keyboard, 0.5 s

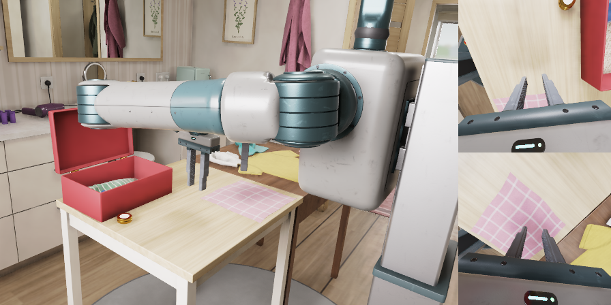R 84 430 1235, 0 100 0, 7 0 100, 38. L -73 432 1037, -1 100 0, -79 -1 61, 38. Base. Camera 534, 2 30 95, 100 -7 0

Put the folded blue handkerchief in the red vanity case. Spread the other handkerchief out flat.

R> d34 f20 w11 q20 L> d42 f20 w18
